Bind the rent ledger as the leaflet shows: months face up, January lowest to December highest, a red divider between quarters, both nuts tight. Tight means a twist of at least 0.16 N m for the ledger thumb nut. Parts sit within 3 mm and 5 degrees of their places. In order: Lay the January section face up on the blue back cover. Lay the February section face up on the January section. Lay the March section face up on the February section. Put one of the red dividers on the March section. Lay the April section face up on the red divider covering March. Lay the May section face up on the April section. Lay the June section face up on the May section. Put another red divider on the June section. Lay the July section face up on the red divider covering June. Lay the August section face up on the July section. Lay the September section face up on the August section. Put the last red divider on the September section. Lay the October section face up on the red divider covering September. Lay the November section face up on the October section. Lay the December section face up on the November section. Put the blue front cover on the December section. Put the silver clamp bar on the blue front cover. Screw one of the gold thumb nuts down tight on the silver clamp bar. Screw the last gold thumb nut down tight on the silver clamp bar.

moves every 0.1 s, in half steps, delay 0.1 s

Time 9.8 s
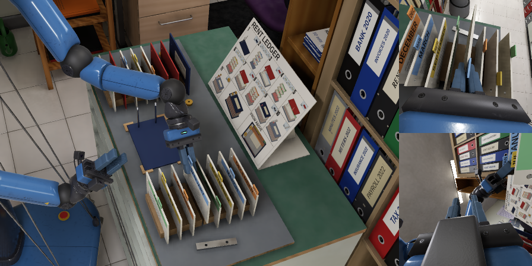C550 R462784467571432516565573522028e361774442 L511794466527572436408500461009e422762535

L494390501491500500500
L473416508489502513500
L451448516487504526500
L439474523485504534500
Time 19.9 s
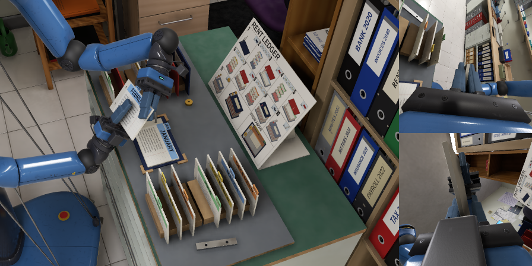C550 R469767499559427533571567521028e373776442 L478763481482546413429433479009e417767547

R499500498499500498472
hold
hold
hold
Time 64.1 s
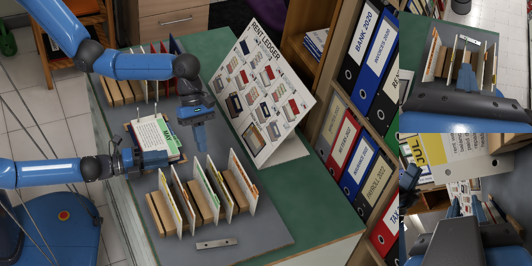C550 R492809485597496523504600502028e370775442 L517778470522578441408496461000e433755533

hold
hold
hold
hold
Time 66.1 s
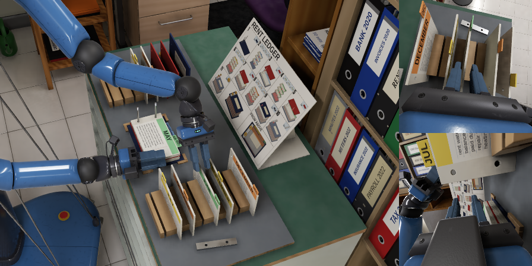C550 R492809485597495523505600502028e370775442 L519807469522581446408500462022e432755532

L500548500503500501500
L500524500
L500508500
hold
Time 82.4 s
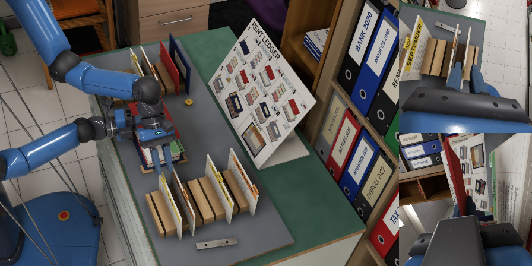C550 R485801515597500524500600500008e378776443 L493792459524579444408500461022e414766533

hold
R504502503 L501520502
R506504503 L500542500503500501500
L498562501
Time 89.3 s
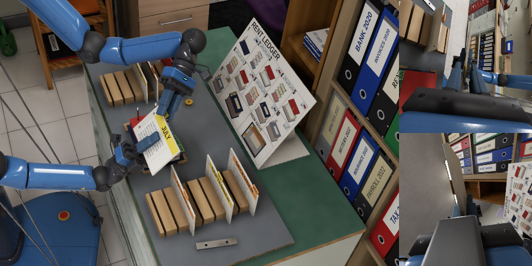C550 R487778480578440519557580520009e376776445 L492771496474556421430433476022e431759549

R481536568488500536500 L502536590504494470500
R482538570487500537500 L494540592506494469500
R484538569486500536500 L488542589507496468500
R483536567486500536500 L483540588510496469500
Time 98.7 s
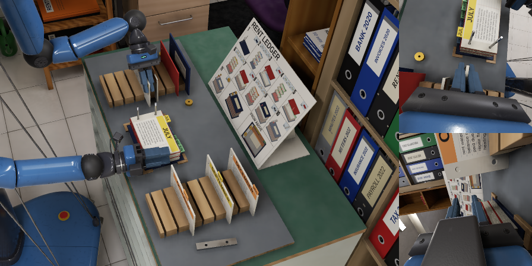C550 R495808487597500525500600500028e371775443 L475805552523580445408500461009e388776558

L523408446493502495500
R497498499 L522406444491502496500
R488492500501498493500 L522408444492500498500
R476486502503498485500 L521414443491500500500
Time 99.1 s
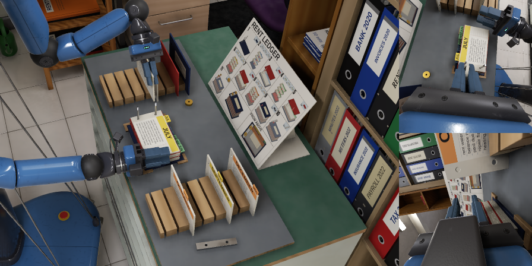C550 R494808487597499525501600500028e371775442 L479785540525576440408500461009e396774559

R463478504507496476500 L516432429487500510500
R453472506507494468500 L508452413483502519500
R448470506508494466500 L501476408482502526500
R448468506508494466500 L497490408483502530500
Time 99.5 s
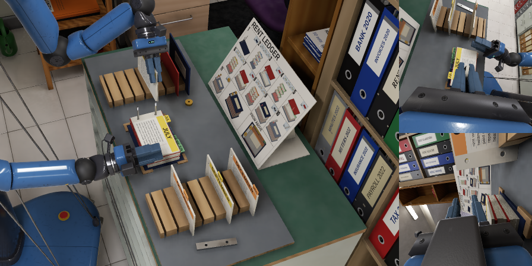C550 R485803488594479528520598505028e369775440 L482772523518572433408487462009e405772557

R447468507508492466500 L495496409481502531500
R446470505508492466500 L496496411481502531500
R446470505508494466500 L496496411481502531500
R446470505508494466500 L496496411481502531500
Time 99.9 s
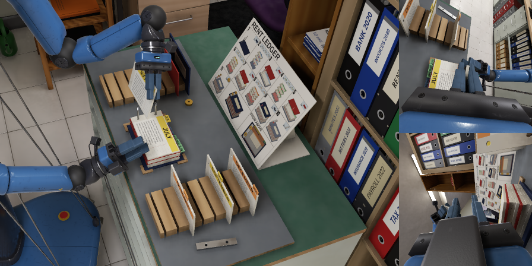C550 R474796489584455531544589512028e369775440 L481771503500564423414461467009e411770552

R446470505508494466500 L497494408479502532500
R450468505508494466500 L497494412481500531500
R466458510506496469500 L498496428485500527500
R489448518504496475500 L498498446488500520500
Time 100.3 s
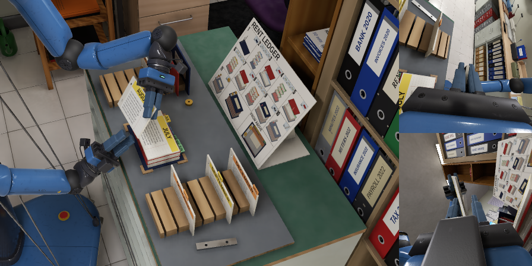C550 R462790491568434531564575520028e372775441 L480769484485551415426438475009e416768547

R518438524503498485500 L499498473
R540438526 L499500494
R542446522 L500500500500500500500
R535458517
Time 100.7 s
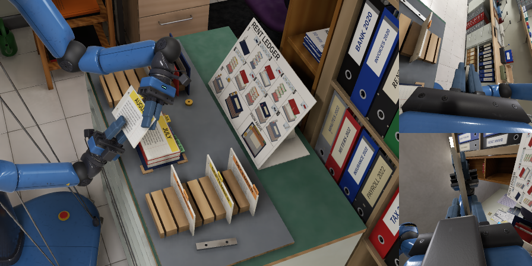C550 R468775496561427530570568521028e375776443 L480769478482547413430432478009e417767546

R518478508 L500500500
R505494502
hold
R499498498500500500472
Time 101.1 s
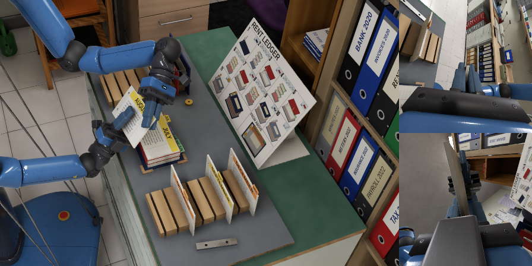C550 R471773497562427530570568521028e375776443 L480769478482547414430432478009e417767546

hold
R500500500
hold
hold
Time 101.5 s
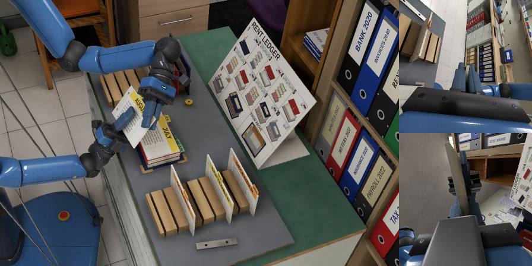C550 R471773497561427530570568521009e375776443 L480769478482547414430432478009e417767546

hold
L500500500500500500513
hold
hold
hold
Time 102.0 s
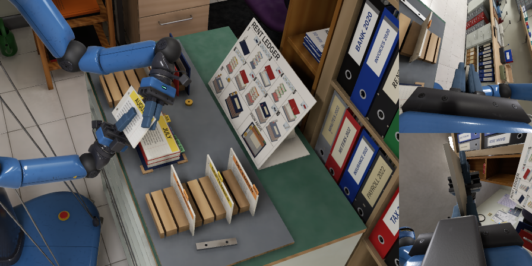C550 R471773497562427530570568521009e375776443 L480769478482547413430432478022e417767546

hold
hold
R497502499 L501496502
R486518496499500503500 L512486514502500499500
R481534495499500507500 L531480522504500495500
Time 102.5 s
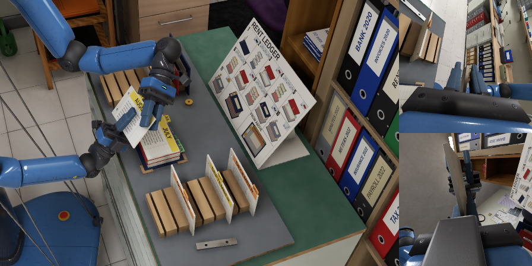C550 R470773497562427530570568521009e375776443 L481769479482547414430432478022e418766546

R494536506496504518500 L551500513510500485500
R511532519493506529500 L565526498517500477500
R516530525492506534500 L572540489521500472500
R517530527492506534500 L574544484522500469500
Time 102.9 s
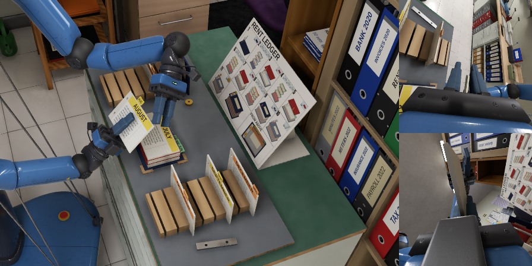C550 R470781499574439530558579517009e372775439 L493771481488556418422444472022e426762544

R517528527492506534500 L572544485522500469500
R517528527492506534500 L572544485522498469500
R516528525492506534500 L572544485522498469500
R516528525492506534500 L573544487523498471500
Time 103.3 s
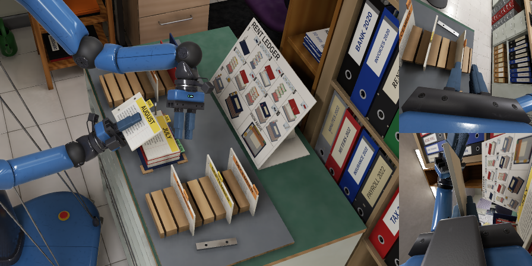C550 R474788505588462529536593509009e372775437 L509781477502570429412467465022e433756539

R516528525493506536500 L573542487523498471500
R517530527492506534500 L570540486520500470500
R523534528491506533500 L558534488518500474500
R530536529493506529500 L542524493514498481500
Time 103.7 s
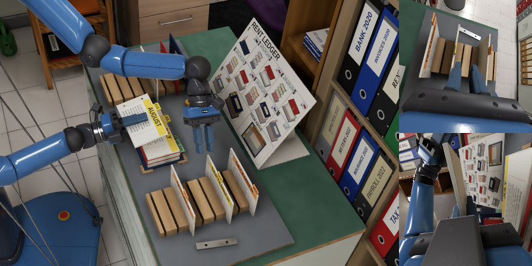C550 R478794511596488526512599502009e374775438 L524790474518578440408492463022e438750534

R536532528496502518500 L523512496508498489500
R537528521498500508500
R522516511
hold
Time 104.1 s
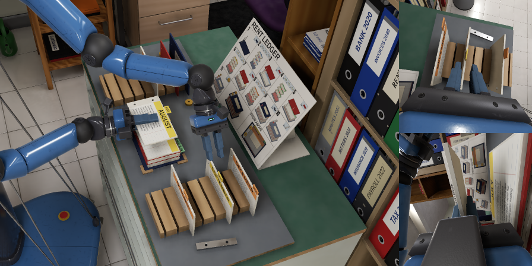C550 R486801516597500525500600500009e379776444 L528792473523579444408500462022e439749533

R499500498 L499500498
hold
hold
hold
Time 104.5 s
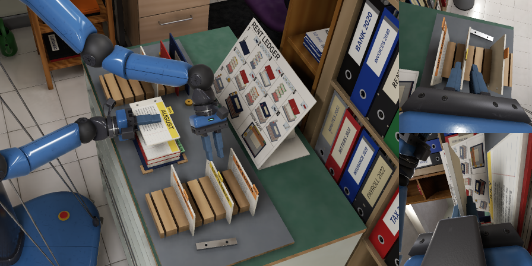C550 R486801516597500525500600500009e379776444 L528792473523579444408500461022e439749533

L501520502
L498542501503500501500
R500500500 L498562501505500502500
R500502500 L498572501505500502500
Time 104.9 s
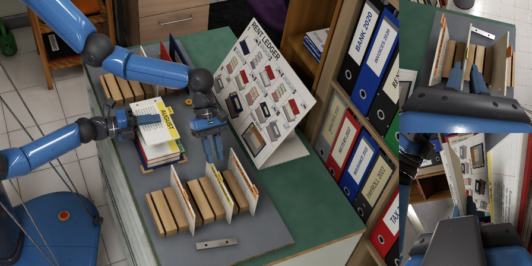C550 R486801516597500525500600500009e379776444 L528798473523580445408500461022e440748533

R502506499 L498566501504500503500
R500508500 L500548500504500503478
R500508500 L500524500
R498508501 L498508501
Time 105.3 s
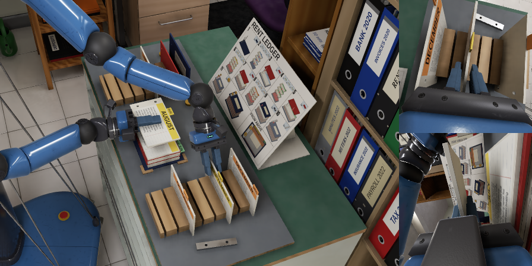C550 R486803516597500525500600500009e380776445 L528811473521582447408499462021e442745531

R498506501 L498500501
hold
hold
hold
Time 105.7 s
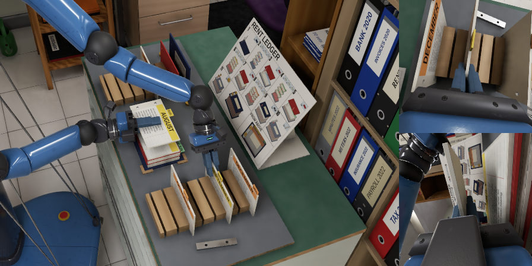C550 R486804516597500525500600500009e380776445 L528812473522582448408500461009e442745531

hold
R500504500500500500513
R499508498
R499512498
R500516500
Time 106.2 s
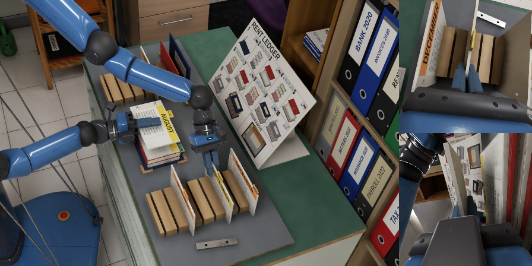C550 R486806516597500525500600500022e380776445 L528812473522582448408500461009e442745531

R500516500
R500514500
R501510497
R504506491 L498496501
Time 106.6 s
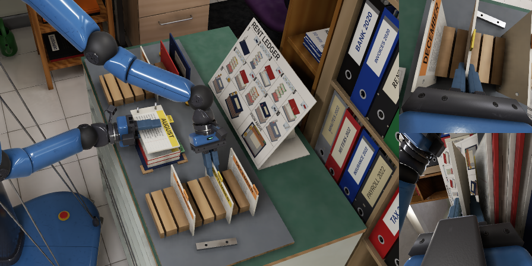C550 R486809515597500525500600500022e381776446 L528812474522582448408500461009e442745531

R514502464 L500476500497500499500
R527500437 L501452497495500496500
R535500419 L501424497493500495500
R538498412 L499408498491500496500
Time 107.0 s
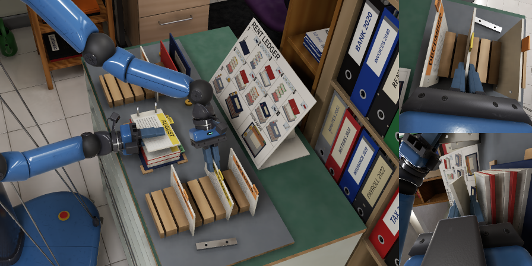C550 R492809504597500525500600500022e378776444 L528802473523580445408500461010e439749533

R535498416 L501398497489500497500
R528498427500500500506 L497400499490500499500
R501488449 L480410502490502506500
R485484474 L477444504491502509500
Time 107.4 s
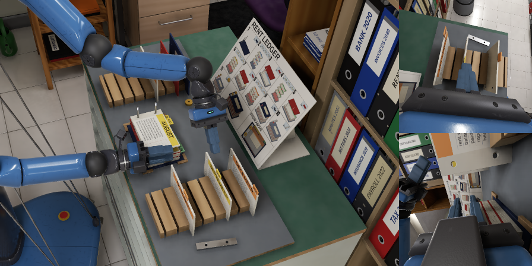C550 R496808488597500525500600500022e373776443 L526781473523576439408498461000e438750535

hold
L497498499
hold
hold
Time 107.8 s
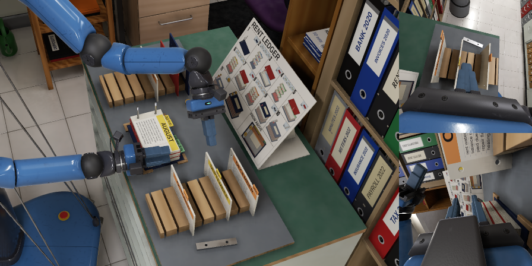C550 R495807487597500525500600500028e371775442 L525778474521575438408495462000e438750535

R500500500 L504514503502500499522
L505528504503500498500
L506544506508500498500
L507552508510500497500
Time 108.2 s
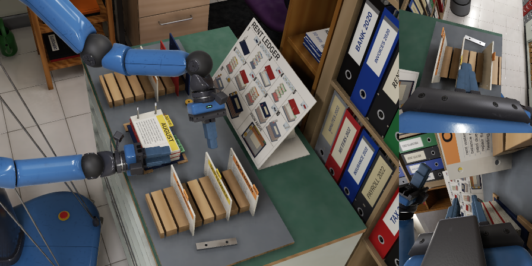C550 R495807487597500525500600500028e371775442 L526784475522577440408497462007e438750535

L508548507508498498500
L506536506505498497500
L504518503
hold
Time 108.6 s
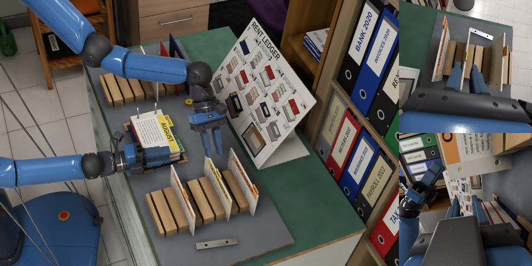C550 R495807487597500525500600500028e371775442 L527792476524579444408500461022e438751535

hold
hold
L498500501
L498504501
L500520500501500502500
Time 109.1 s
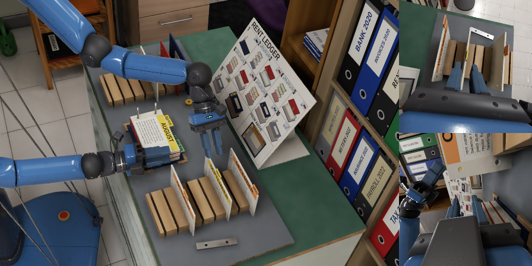C550 R495807487597500525500600500028e371775442 L527793476524579444408500461022e438751535

L500540500504500503500
L500560500505500502500
L498572501505500502500
L498564501
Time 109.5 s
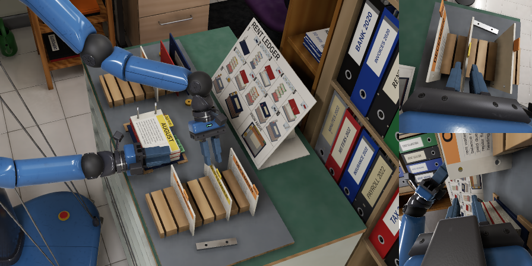C550 R495807487597500525500600500028e371775442 L527805476522581446408500461022e439749534

L498548501503500501500
L499526503
hold
L500498500
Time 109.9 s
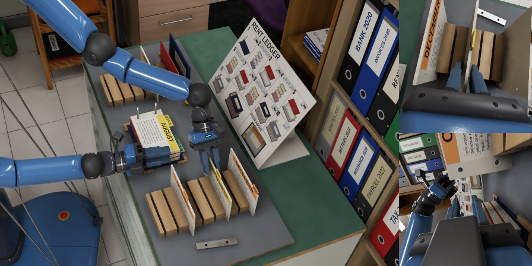C550 R495807487597500525500600500028e371775442 L527812476522582447408500461022e440748533

L500500500500500500478
L500500500
hold
hold
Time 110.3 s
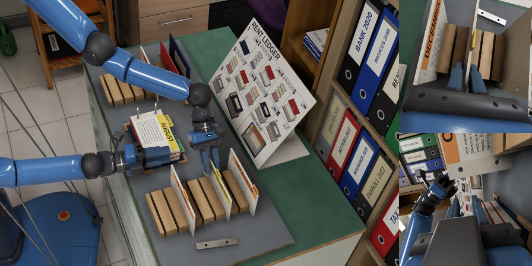C550 R495807487597500525500600500028e371775442 L527812476522582447408500461009e440748533

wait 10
L500496500
L500472500497500499500
L499442498496500497500
L499414498494500497500
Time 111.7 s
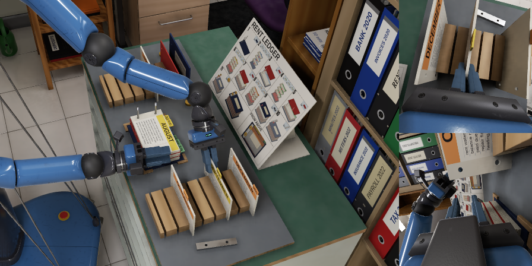C550 R495807487597500525500600500028e371775442 L527808476522581446408500461009e439750534

L499396498491500496500
L499388498489500497500
R497498499 L491392500488500500500
R488490495502498492500 L462418510485500511500
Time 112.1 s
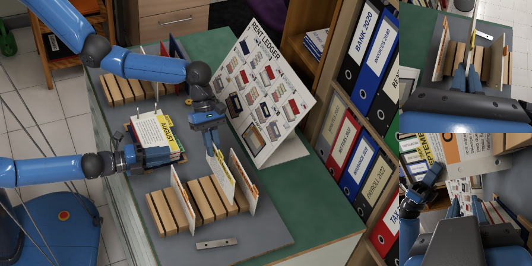C550 R495807487597500525500600500028e371775442 L527785476525577441408500461009e437751535

R476482490506498483500 L431448520481500524500
R462474489509496475500 L412472527482500533500
R450466489512494468500 L406488529483500535500
R447462486513492465500 L405494530484500537500
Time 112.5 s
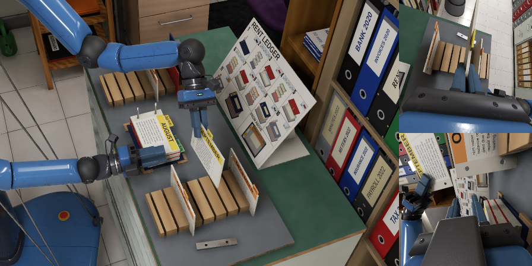C550 R489803485595485527514599505028e367775441 L512775480512573433410479461009e430758541

R446462485512492464500 L404496529482502538500
R445464483512494464500 L405496528482502538500
R447464484514494464500 L405496528484500537500
R447464484514494464500 L406494529484500537500
